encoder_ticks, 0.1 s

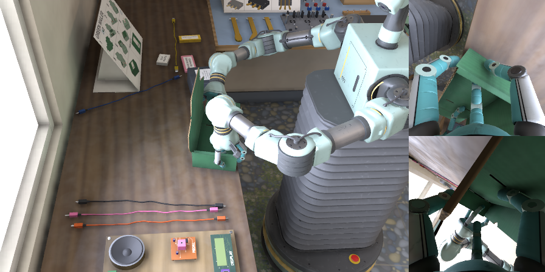R joints 51 39 -57 92 -94 56 22, 558 -57 853, 21 85 -49, -98 19 -9, 80, tips 0 -48 146, 42 24 147, -41 24 147. L joints 85 29 -92 86 -119 107 74, 515 135 844, -15 -5 -99, 62 78 -13, 33, tips 0 24 148, 34 -21 147, -8 -6 146. Torso joints 305. Base. Camera 692 1113 1892, -7 -72 -69, -100 7 3
2633,2491,1396,3094,982,2685,2294,80,0,-48,146,42,24,147,-41,24,147,3019,2373,1006,3026,693,3262,2895,33,0,24,148,34,-21,147,-8,-6,146,305,0,0,2048

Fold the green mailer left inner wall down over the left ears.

2614,2487,1400,3088,986,2670,2279,102,0,-47,147,76,34,142,-42,24,147,3019,2372,1006,3024,694,3262,2894,15,0,6,143,29,-15,147,-2,-1,143,304,0,0,2048
